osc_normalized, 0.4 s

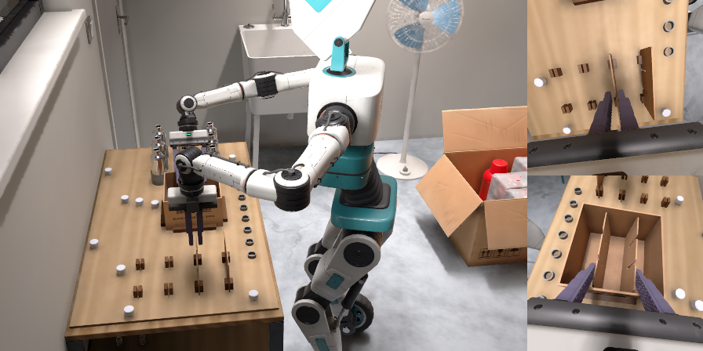R 536 94 107, -21 55 -81, 94 35 0, 78. L 395 452 141, 0 -1 -100, -94 -35 0, 14. Base. Camera -96 1693 1145, 20 -83 -51, -97 -23 0

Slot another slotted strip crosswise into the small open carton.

[0.000, 0.000, 0.000, 0.000, 0.000, 0.000, -0.22, 0.004, 0.012, -0.182, 0.000, 0.000, 0.000, 0.79, 0.000, 0.000, 0.000]
